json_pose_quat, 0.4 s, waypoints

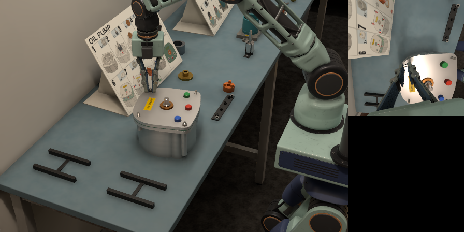R 566 -19 155, 0 -1 -100, -92 -38 1, 12. Base. Camera -125 1283 1101, 34 -73 -59, -91 -42 -1
{"arm": {"position": [0.566, -0.019, 0.155], "rotation": [0.004, 0.831, -0.556, 0.001], "gripper": 0.012}, "base": [0.000, 0.000, 0.000]}

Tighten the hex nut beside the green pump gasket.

{"arm": {"position": [0.565, -0.019, 0.156], "rotation": [0.004, 0.830, -0.558, 0.001], "gripper": 0.022}}
